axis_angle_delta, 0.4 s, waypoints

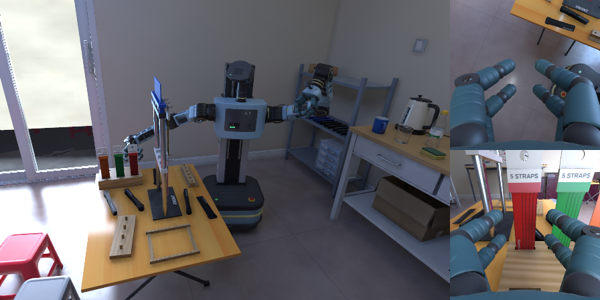R 230 -631 606, 96 27 4, 27 -96 0, 52, tips 18 -34 131, 19 34 130, -19 34 131, -19 -34 131. L 488 223 972, 33 -44 -84, -80 -60 0, 22, tips 19 19 131, 19 -19 131, -19 -20 131, -19 19 130. Base. Camera 1679 -271 1303, -91 11 -40, 9 99 6

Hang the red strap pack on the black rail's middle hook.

right position: 5.3 1.5 0.1; rotation: -0.30 0.77 -0.57 1.4; gripper: 5.2; thumb: 0.0 0.0 0.0; index: 0.0 0.0 0.0; middle: 0.0 0.0 0.0; ring: 0.0 0.0 0.0
left position: 0.0 0.0 0.0; rotation: -1.00 -0.02 -0.06 0.1; gripper: 2.3; thumb: 0.0 0.0 0.0; index: 0.0 -0.1 0.0; middle: 0.0 0.0 0.0; ring: 0.0 0.0 0.0
base: 0.0 0.0 0.0
